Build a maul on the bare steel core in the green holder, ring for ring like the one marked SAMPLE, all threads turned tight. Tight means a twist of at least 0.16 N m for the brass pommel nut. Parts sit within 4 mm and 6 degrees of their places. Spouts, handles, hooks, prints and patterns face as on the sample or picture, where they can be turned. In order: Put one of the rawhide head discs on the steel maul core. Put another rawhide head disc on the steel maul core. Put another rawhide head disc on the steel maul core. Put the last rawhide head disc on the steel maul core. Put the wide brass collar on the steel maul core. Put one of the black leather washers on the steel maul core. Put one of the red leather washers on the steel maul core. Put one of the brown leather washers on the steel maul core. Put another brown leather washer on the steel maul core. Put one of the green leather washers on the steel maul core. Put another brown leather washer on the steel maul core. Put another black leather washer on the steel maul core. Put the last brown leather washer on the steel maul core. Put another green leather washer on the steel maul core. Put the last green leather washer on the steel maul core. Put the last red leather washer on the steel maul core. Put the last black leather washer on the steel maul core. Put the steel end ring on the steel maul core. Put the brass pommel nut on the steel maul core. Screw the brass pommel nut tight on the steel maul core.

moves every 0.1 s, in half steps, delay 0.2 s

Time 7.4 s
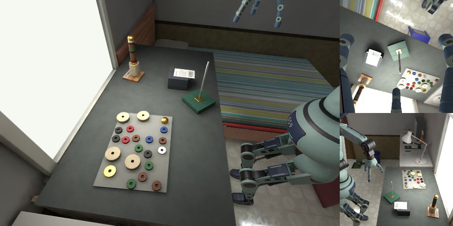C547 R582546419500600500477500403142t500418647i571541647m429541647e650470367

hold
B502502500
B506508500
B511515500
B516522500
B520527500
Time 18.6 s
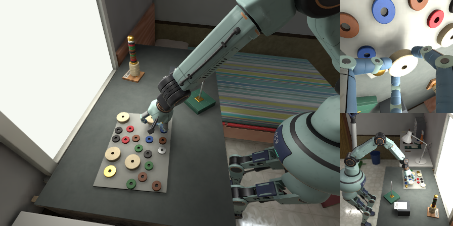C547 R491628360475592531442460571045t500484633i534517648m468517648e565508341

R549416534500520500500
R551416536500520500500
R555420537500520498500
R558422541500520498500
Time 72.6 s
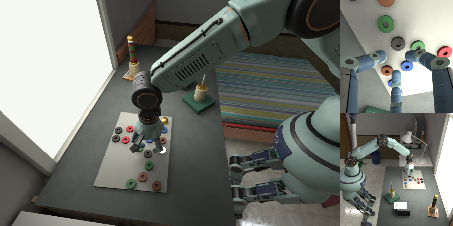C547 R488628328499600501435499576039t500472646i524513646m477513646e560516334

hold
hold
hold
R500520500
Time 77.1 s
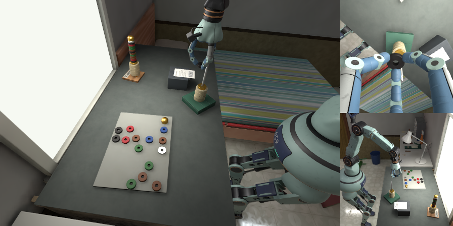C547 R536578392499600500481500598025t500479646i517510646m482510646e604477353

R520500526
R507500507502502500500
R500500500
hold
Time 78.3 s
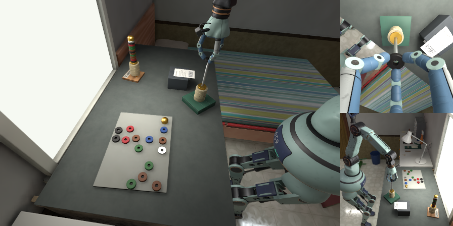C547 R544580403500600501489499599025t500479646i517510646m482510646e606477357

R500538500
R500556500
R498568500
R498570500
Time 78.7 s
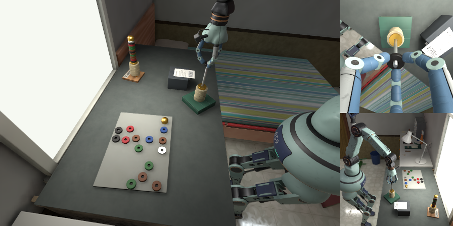C547 R544586403500600500489500599025t500479646i518510646m482510646e603479358

R500566500
R500550500
R500534500
R500516500
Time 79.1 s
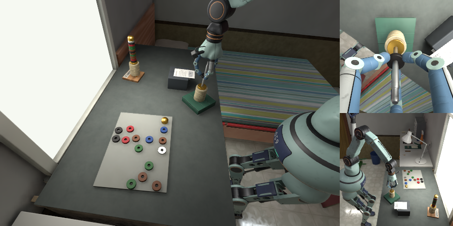C547 R543601403500600500489500599025t500479646i518510646m482510646e597483362

hold
R500500500
hold
Rt500510496i489493495m511493494
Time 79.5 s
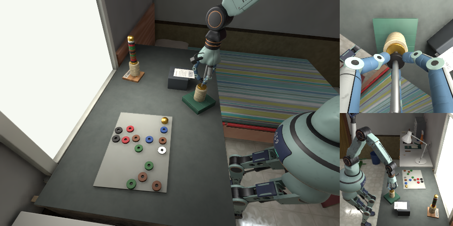C547 R544606403500600500489499599025t500479646i518510646m482510646e595485364

Rt500503499i496498499m504497499
R500498500t500499500i501500500m499500500
R500496500t500497500i503501500m497502500
R500494500t500495500i504502500m496502500
R498482500t500494500i506504500m495504500
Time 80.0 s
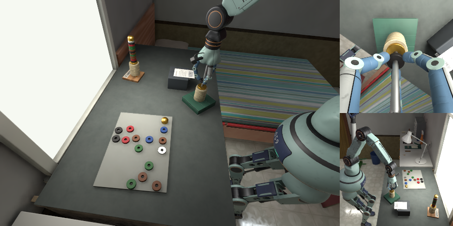C547 R544606403500600501489499599027t500478646i518510647m481510647e595485364

R492470503t500496500m496503500
R464468505500502500500i503502500
R434474506500504500500
R415490491500510498500
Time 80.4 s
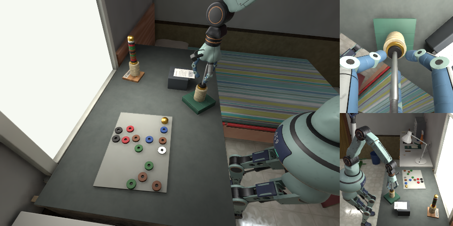C547 R543602403500600501489499599039t500472646i524513647m476514647e597484363

R407504472500516500500
R408514460500518500500
R414520453500518500500
R417524449500518502500
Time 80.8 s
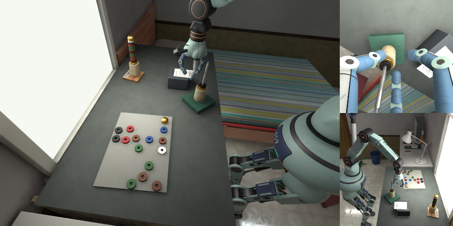C547 R526599401500600501496499600041t500472646i525514647m475514647e588489363

R419528445500518502500
R421530443500518502500
R423532442500518502500
R425532444500518502500
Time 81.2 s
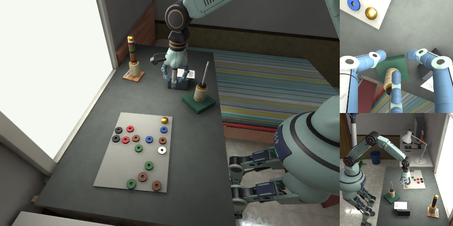C547 R507604389501600501510499599041t500472646i525514647m475514647e577498361

R427534444498518500500
R427538442498520502500
R427540442500520502500
R429542442500518502500
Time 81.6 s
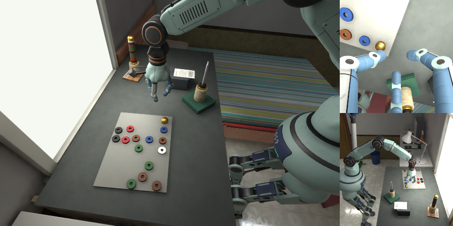C547 R491611376501600501524499597041t500472646i525514647m475514647e566510356

R431544444500516502500
R433546448500516500500
R440548455500516500500
R453542466500514502500
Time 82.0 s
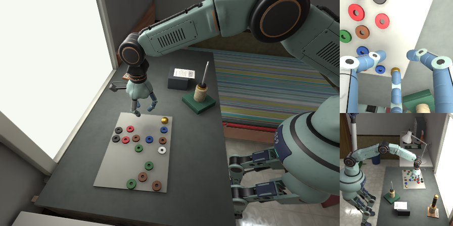C547 R475620363501600501538499593041t500472646i525514647m475514647e555527351

R466532477500510502500
R481518490
R494506499
hold
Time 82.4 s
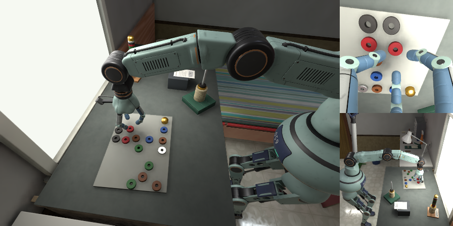C547 R465629355501600501547499588041t500472646i525514647m475514647e549549346

hold
R500520502
R500538502
R500542502
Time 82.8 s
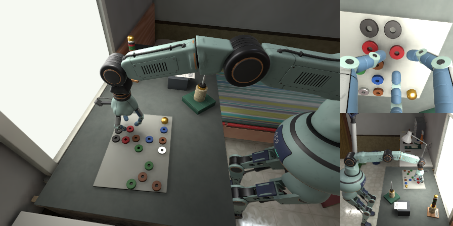C547 R464630354501600501548499588041t500472646i525514647m475514647e549551346

R498530500
R500516500
R500504500
hold
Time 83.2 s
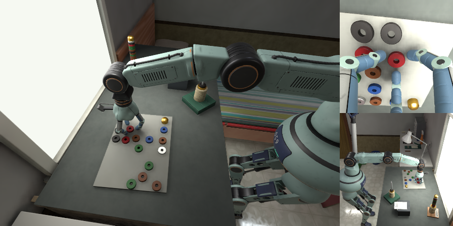C547 R464638355501600501548499588041t500472646i525514647m475514647e548557346

hold
Rt500504500i496498500m504498500
hold
Rt500504500i496498500m504498500
Rt500504500i496498500m504498500
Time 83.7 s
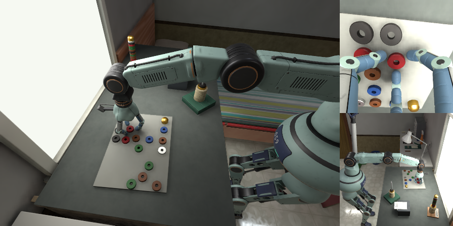C547 R464638355501600501548499588038t500474646i524513647m477513646e548556346

Rt500504500i496498500m504498500
Rt500504500i496498500m504498500
Rt500505500i496498500m504498500
Rt500503499i496498498m504498498
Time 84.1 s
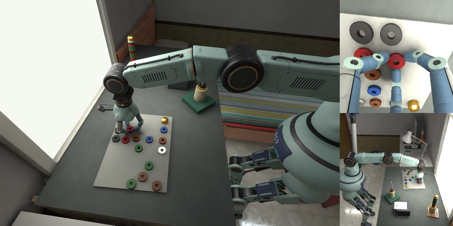C547 R464638355501600501548499588029t500478647i520511647m481511647e548556346

Rt500507497i490494495m510494495
Rt500512494i484491491m516490491
hold
Ri485491492
hold
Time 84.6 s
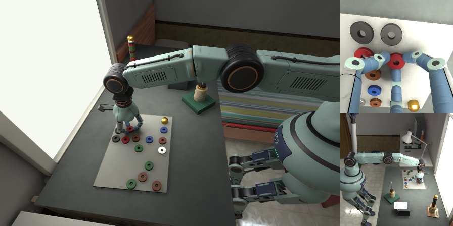C547 R464638355501600501548499588026t500479646i518511646m482511646e548556346

Ri486491493
hold
R502490502
R504470504
R513446509500498502500
R529430516500492500500
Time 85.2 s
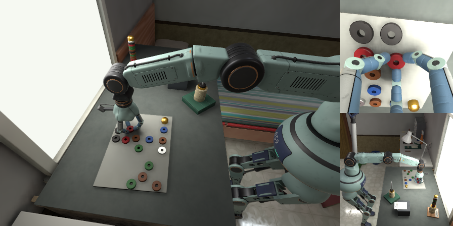C547 R464638355501600501548499588025t500480646i518510646m483510646e548555346

R546420526500486500500
R559420533500484500500
R565424537500484498500
R570428540500482498500
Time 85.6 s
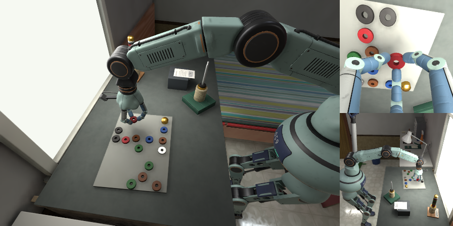C547 R470624359500600501542499591025t500480646i518510646m483510646e553534348

R574432542500482498500
R576434544500484498500
R578436543500484498500
R578438545500482498500
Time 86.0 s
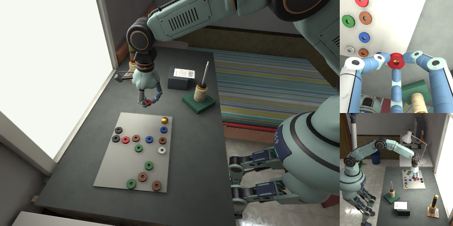C547 R485607368499600501530499595025t500480646i518510646m483510646e564511352

R578442545500482498500
R580444545500484498500
R580448547500484498500
R580452547500482498500
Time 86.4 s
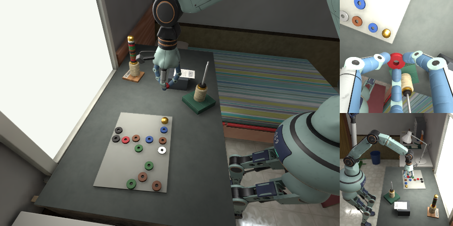C547 R502594378499600501517500599025t500480646i518510646m483510646e579495355

R584454549500482498500
R587458551500484498500
R586464549500484498500
R584472549502484498500t500512494i487490493m514490492
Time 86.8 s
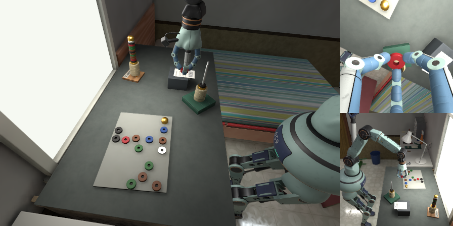C547 R521583389499600500504500600025t500480646i518510646m483510646e593484356

R576482546502486498500
R561492537500488498500
R540498525500492500500
R517502511
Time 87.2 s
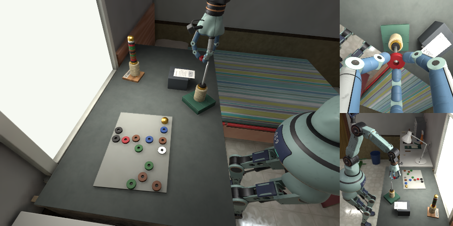C547 R539577400500600501492499600025t500479646i518510646m483510646e605478355

R502500502
hold
R498500500500500498500i486492493m513490493
R500500500
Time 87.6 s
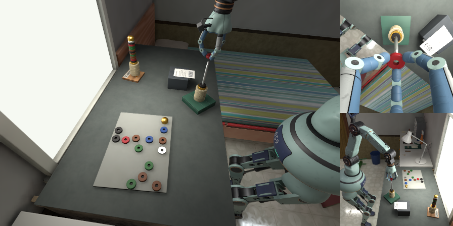C547 R544576403499600500489499599025t500479646i518510646m483510646e607476355

hold
R500506500
R500518500
R500522502
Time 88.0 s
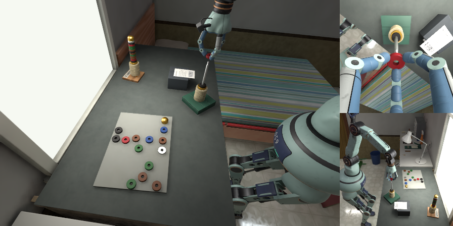C547 R544576403500600500489500599025t500479646i518510646m483510646e607477356

R500518500
R500516500
R500516500
R500522500
